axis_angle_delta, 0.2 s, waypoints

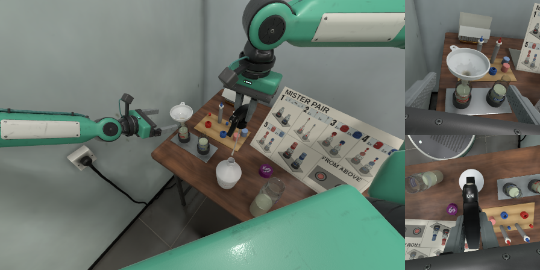R 409 -230 364, -1 0 -100, 79 62 0, 21. L 618 -34 211, 38 -83 -40, -91 -42 0, 110. Base. Head -18 49. Camera 129 -25 666, 62 -20 -76, -31 -95 0

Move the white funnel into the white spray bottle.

right position: 0.0 0.0 0.0; gripper: 0.0
left position: 1.2 0.1 0.6; rotation: 0.33 -0.02 0.94 1.7
base: 0.0 0.0 0.0
